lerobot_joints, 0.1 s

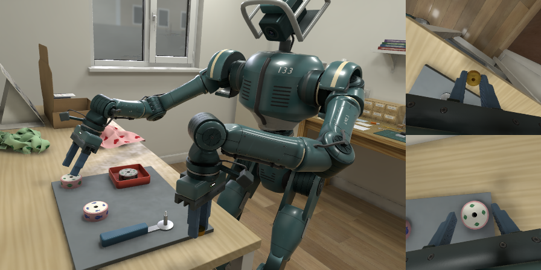R joints 46 40 -36 83 -142 78 31, 619 -342 871, 50 -9 -86, -17 -99 1, 66. L joints 68 16 -52 61 -125 104 130, 590 151 900, 1 0 -100, 99 12 1, 24. Torso joints 373. Base. Camera 1001 489 1272, -73 -61 -31, -66 75 8
{"right_j1.pos": 45.9, "right_j2.pos": 40.0, "right_j3.pos": -36.3, "right_j4.pos": 82.6, "right_j5.pos": -142.0, "right_j6.pos": 78.2, "right_j7.pos": 31.3, "right_grip.pos": 60, "left_j1.pos": 67.7, "left_j2.pos": 16.0, "left_j3.pos": -52.3, "left_j4.pos": 61.2, "left_j5.pos": -124.9, "left_j6.pos": 104.0, "left_j7.pos": 130.1, "left_grip.pos": 22, "t1.pos": 373.3, "forward.pos": 0.0, "left.pos": 0.0, "turn_left.pos": 0.0}

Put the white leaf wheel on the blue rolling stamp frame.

{"right_j1.pos": 44.7, "right_j2.pos": 39.5, "right_j3.pos": -36.8, "right_j4.pos": 81.5, "right_j5.pos": -142.7, "right_j6.pos": 76.2, "right_j7.pos": 31.5, "right_grip.pos": 67, "left_j1.pos": 67.7, "left_j2.pos": 16.0, "left_j3.pos": -52.3, "left_j4.pos": 61.1, "left_j5.pos": -124.9, "left_j6.pos": 104.0, "left_j7.pos": 130.0, "left_grip.pos": 0, "t1.pos": 373.3, "forward.pos": 0.0, "left.pos": 0.0, "turn_left.pos": 0.0}
